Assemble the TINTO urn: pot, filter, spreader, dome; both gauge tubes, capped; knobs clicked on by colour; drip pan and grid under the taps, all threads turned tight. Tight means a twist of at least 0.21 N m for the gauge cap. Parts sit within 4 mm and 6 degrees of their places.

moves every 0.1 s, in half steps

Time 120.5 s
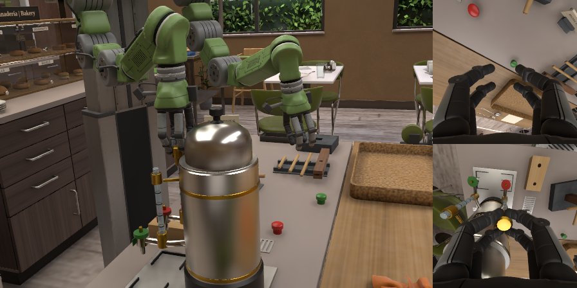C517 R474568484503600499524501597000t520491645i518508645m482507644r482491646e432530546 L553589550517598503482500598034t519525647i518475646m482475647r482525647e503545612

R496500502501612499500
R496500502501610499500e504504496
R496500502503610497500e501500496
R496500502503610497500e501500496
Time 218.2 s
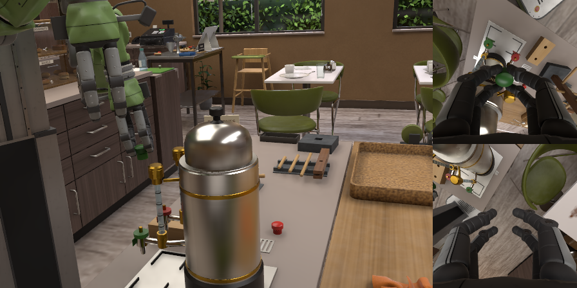C517 R456529413505600501527500404026t518479647i518521647m482521647r482479647e394495454 L454566479517598498492503600006t519510645i518488645m482489646r482509646e416540543

R499496501 L464578451499502504500i502513494m502513494r502487494
L487588452503502506500i502513494m502513494r502487494
L507588454503502506500i502513494m502513494r502487494
L520580461500502506500i502513494m502513494r502487494
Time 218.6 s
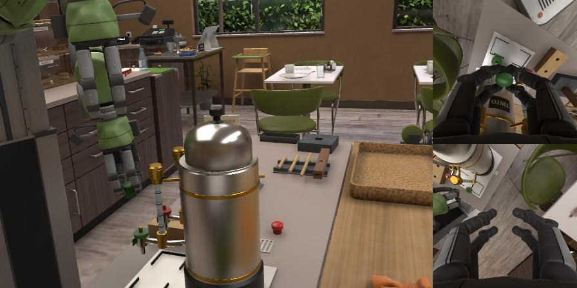C517 R456529413505600501527499404026t518479647i518521647m482521647r482479647e394495454 L448585467514599500493501600006t519510645i518488645m482489646r482509646e417550536

L521566471500500506500i502513494m502513494r502487494
L516544482i502513494m502513494r502487494
L510524493i502513494m502513494r502487494
L506508500i502513494m502513494r502487494
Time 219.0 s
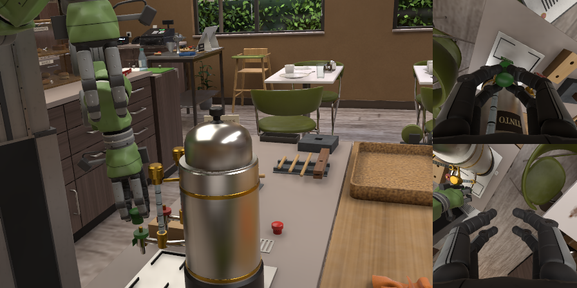C517 R456529413505600501527499404026t518479647i518521647m482521647r482479647e394495454 L452596462511599501493500600006t519510645i518488645m482489646r482509646e419553532

Li502513494m502513494r502487494e500460503
Li502513494m502513494r502487494e500460503
L499500501500502500500i502513494m502513494r502487494
Li502513494m502513494r502487494
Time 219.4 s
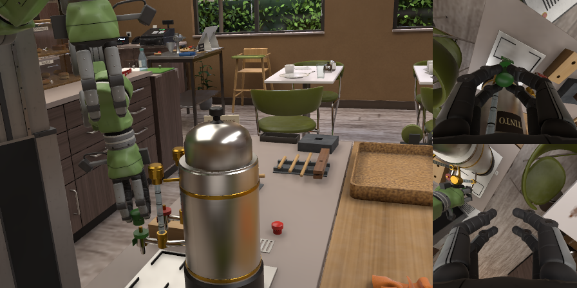C517 R456529413505600501527499404026t518479647i518521647m482521647r482479647e394495454 L452596462511599500493500600006t519510645i518488645m482489646r482509646e419553532

Li502513494m502513494r502487494
Li502513494m502513494r502487494
L500498503i502513494m502513494r502487494
R499498504 L502498504i502513494m502513494r502487494
R500498506 Li502513494m502513495r502487494
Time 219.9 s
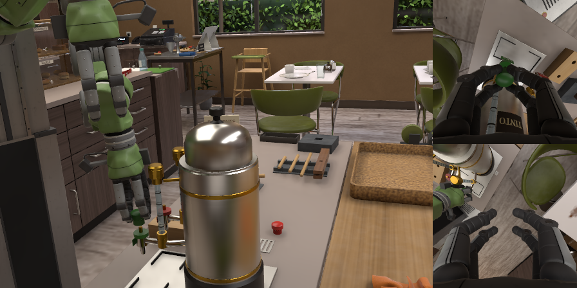C517 R456529413505600501527499404026t518479647i518521647m482521647r482479647e394495454 L452596462511599500494500600006t519510645i518488645m482489646r482509646e419553532

Li502513494m502513495r502487494
Li502513494m502513494r502487494
Li502514494m502513494r502487494
Li502514494m502513494r502487494
L500504503i502513494m502513494r502487494
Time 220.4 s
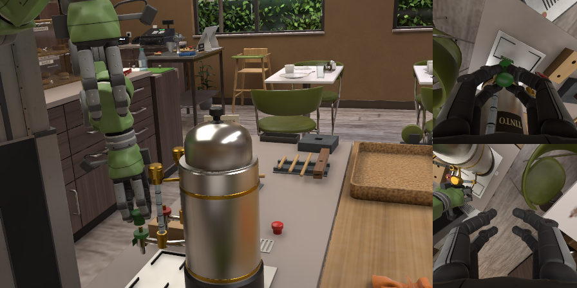C517 R456529413505600501527499404026t518479647i518521647m482521647r482479647e394495454 L452596462511599500494500600006t519510645i518488645m482489646r482509646e419553532

R497498503 L500510503i502513494m502513494r502487494
L500516503i502513494m502513494r502487494
L499518501i502513494m502513494r502487494
L499516501i502513494m502513494r502487494
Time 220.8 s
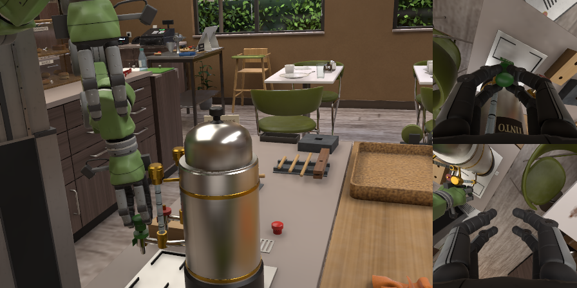C517 R456529413505600501527499404026t518479647i518521647m482521647r482479647e394495454 L452600462511599501494500600006t519510645i518488645m482489646r482509646e419554533

L499510501i502513494m502513494r502487494
L499506501i502513494m502512494r502487494
Li502513494m502512495r502487494
Li502513494m502512495r502487494
Li502513494m502512495r502487494
Lt499490495i502516492m502515493r502484492
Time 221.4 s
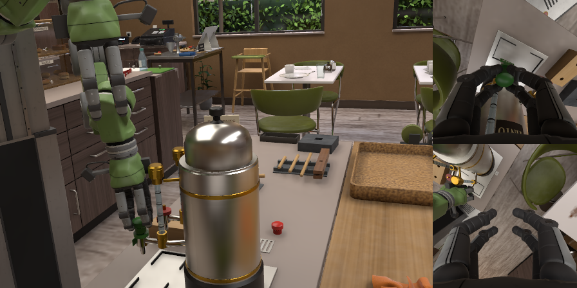C517 R456528413505600501527499404026t518479647i518521647m482521647r482479647e394495454 L452601462511599500494500600006t519510645i518488645m482489645r482509646e419555533

L499502501t499483491i502525486m502525487r502474486
L499506501t499480489i502529484m502528484r502471483
L499512501i502528484m502528484r502471483
L499518501i502528484m502527484r502472483
L497524503i502528484m502527485r502472483
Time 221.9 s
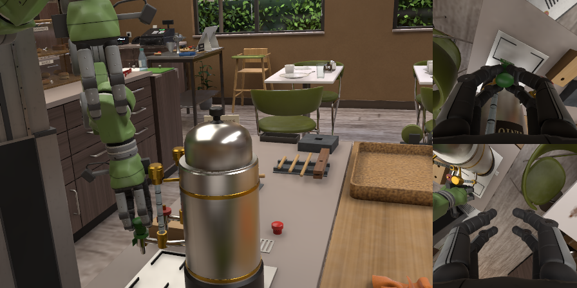C517 R456528413505600501527499404026t518479647i518521647m482521647r482479647e394495454 L452601462512599500494501600003t519509645i518490644m482491645r482508645e419555533

L497530503t499481490m500528484r500471483
L499534501
L499538504503500500500
hold
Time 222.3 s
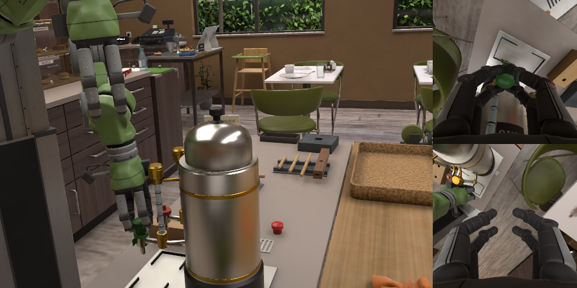C517 R456528414505600500527499404026t518479647i518521647m482521647r482479647e395495454 L453602462512599499494502600001t521508644i518491643m482494643r482507644e419555533

Li500525487m500523487
L496530507
hold
L496528507
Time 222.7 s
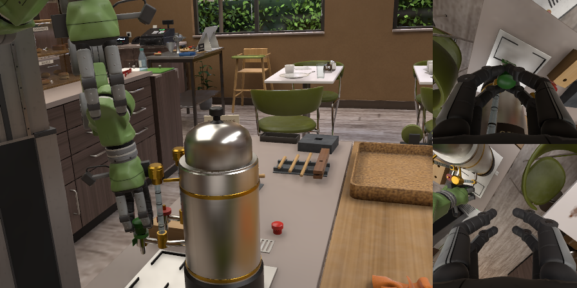C517 R456528414505600500527499404026t518479647i518521647m482521647r482479647e395495454 L453602461513599499493502600000t521507644i518492642m482495642r482507644e419555533

L496522507
L496512507
L496504507
L496496507
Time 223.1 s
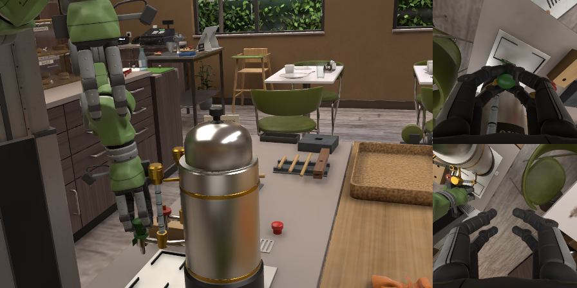C517 R456529413505600501527499404026t518479647i518521647m482521647r482479647e394495454 L453602461512599500494501600000t521507644i518492642m482495643r482507644e419555533

L496496507
L496496507
hold
hold
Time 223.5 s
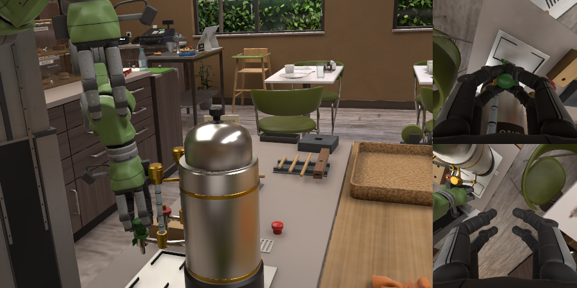C517 R456529413505600501527499404026t518479647i518521647m482521647r482479647e394495454 L453602462512599500494501600000t521506644i518491643m482494643r482507645e419555533

Lt498484491m500523486
Lt498491494i500518492m500516491r500481489
Lt498505500i500501500m500498500r500500498
Lt498516502i500486503m500483503r500516501
Lt498518502i500483503m500480503r500518501
Lt498516502i500482504m500481503r500520502
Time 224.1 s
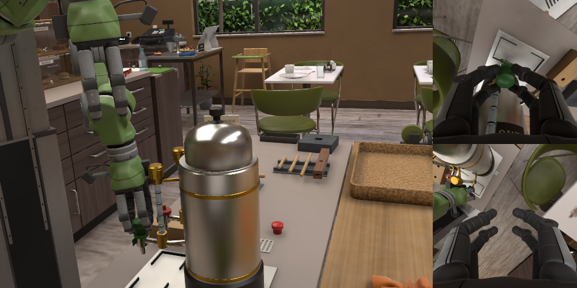C517 R456528413505600501527499404026t518479647i518521647m482521647r482479647e394495454 L452602462512599500494500600023t520520646i518481645m482482646r482518645e419555534

Lt499506501i500492502m500492501r500510501
Lt499500500i500499500m500499500r500502500
hold
L500488500r500498500
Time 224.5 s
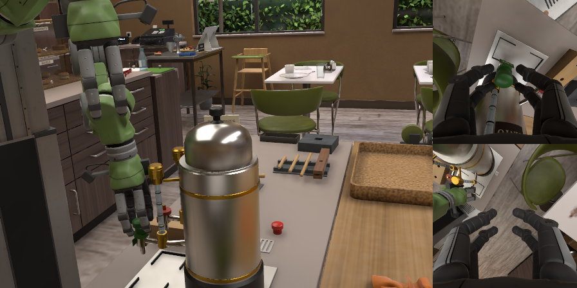C517 R456528413505600501527499404026t518479647i518521647m482521647r482479647e394495454 L452602462512599500494500600036t518526647i518474647m482474647r482526646e419555533

L499476504i500501500
L492462520500496497500
L483456542497494494500
L473462570495490490500
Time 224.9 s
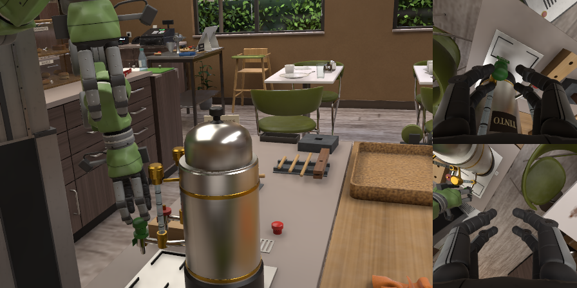C517 R456529413505600501527499404026t518479647i518521647m482521647r482479647e394495454 L451595466514599500491502600034t518525646i518475646m482475646r482525646e418555536

L469474593495488487500
L472484605497484486500
L483490607497484486500
L509504603497484489500
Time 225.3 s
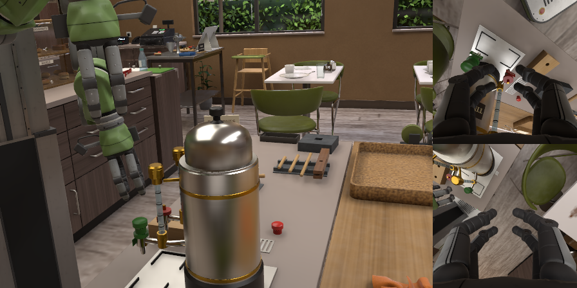C517 R456528413505600501527499404026t518479647i518521647m482521647r482479647e394495454 L446590486523597497482507598034t518525646i518475646m482475646r482525646e410558556

L535518595498482493500
L559530584500482497500
L572536569499484499500
L584540553499486499500
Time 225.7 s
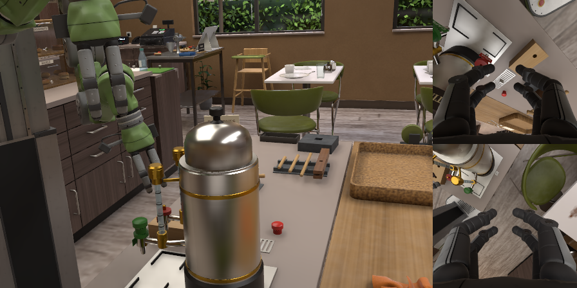C517 R456528413505600501527499404026t518479647i518521647m482521647r482479647e394495454 L457596504526597498471510595034t518525646i518475646m482475646r482525646e405560568

L591540540500486497500
L595540527500484497500
L596540517500484497500
L598540511499486499500
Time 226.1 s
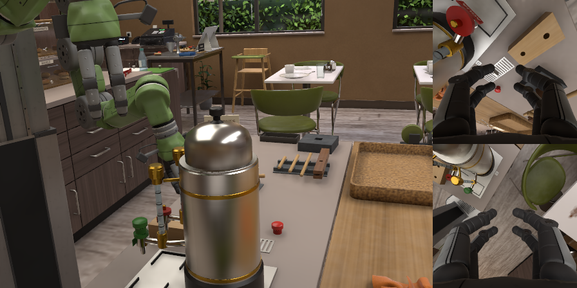C517 R456528413505600501527499404026t518479647i518521647m482521647r482479647e394495454 L474603509526596500462510592034t518525646i518475646m482475646r482525646e408562564

L600540513500486500500
L600542516500486500500
L597542516501486501500
L596542520502486504500
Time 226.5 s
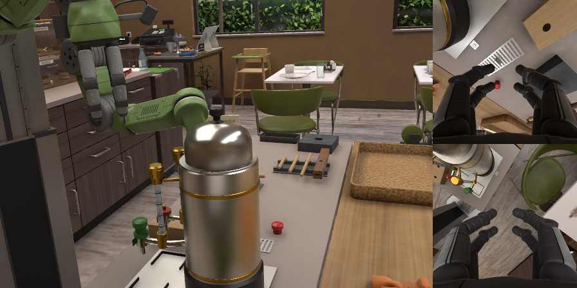C517 R456529413505600501527499404026t518479647i518521647m482521647r482479647e394495454 L498614513525597504451509587034t518525646i518475646m482475646r482525646e420562555

L597542521503486506500
L596544523503486506500
L593544523503486508500
L589542522503486508500
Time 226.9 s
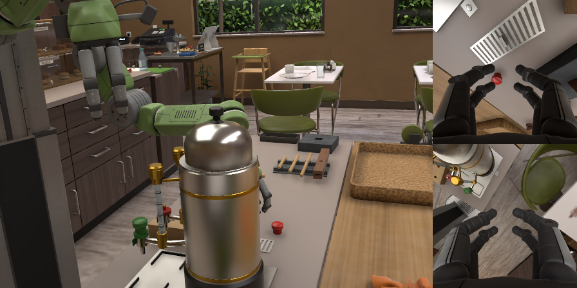C517 R456528413505600501527499404026t518479647i518521647m482521647r482479647e394495454 L518624518518598508442504581034t518525646i518475646m482475646r482525646e438557548

L580536519503488506500
L559524516502492504500
L534514510501494501500
L514504505
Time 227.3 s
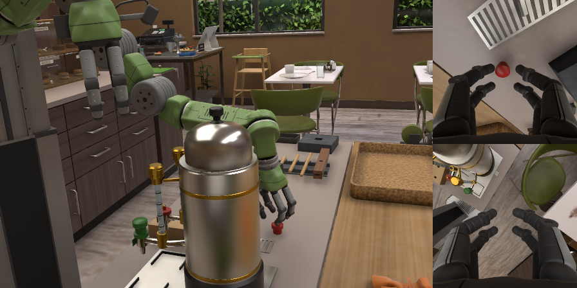C517 R457529413505600501527499404026t518479647i518521647m482521647r482479647e394495454 L531630521513599511436500577034t518525646i518475646m482475646r482525646e453549544

hold
L499496499500500500500
hold
hold
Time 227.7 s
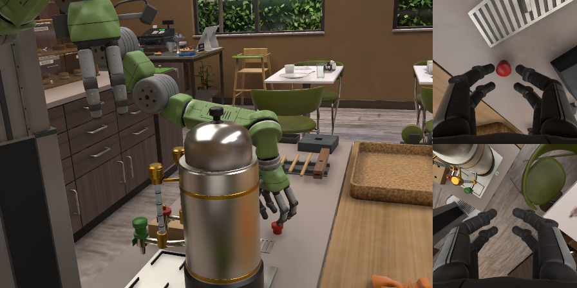C517 R456528413505600501527499404026t518479647i518521647m482521647r482479647e394495454 L532630521513598511436500577034t518525646i518475646m482475646r482525646e455548544

R497498500
hold
hold
L496496499
